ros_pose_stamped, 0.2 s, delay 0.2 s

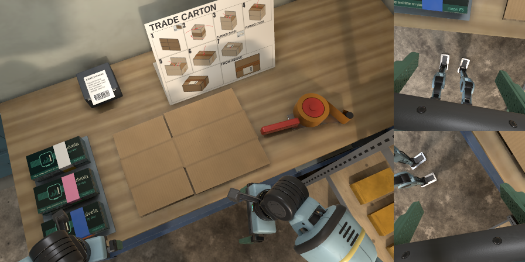R 485 -324 148, -4 33 -94, 96 -25 -13, 110. L 499 60 177, 0 -1 -100, 0 -100 1, 110. Base. Camera 462 -198 967, 33 -8 -94, -26 -97 -1
right_pose: {position: {x: 0.4845, y: -0.3235, z: 0.1482}, orientation: {x: -0.787, y: -0.594, z: -0.085, w: 0.144}}
right_gripper: {position: 0.1100}
left_pose: {position: {x: 0.4991, y: 0.0598, z: 0.1765}, orientation: {x: 1.000, y: 0.000, z: -0.002, w: 0.003}}
left_gripper: {position: 0.1100}
base: {forward: 0.0000, left: 0.0000, turn_left: 0.000}

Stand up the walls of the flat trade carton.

right_pose: {position: {x: 0.5090, y: -0.2987, z: 0.1612}, orientation: {x: -0.730, y: -0.673, z: -0.075, w: 0.092}}
left_pose: {position: {x: 0.4990, y: 0.0598, z: 0.1763}, orientation: {x: 1.000, y: 0.000, z: -0.002, w: 0.003}}
